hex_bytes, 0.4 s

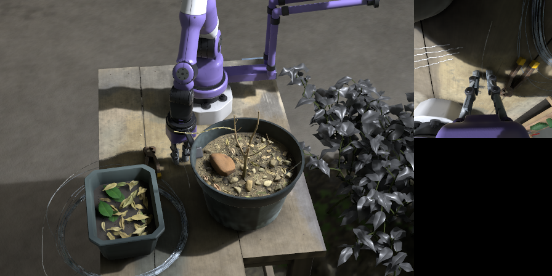R -53 1185 1153, -3 100 7, -89 0 -45, 13. Camera 1200, 1 70 72, 100 -1 0

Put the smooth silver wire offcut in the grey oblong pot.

8028018278017F5801EB1
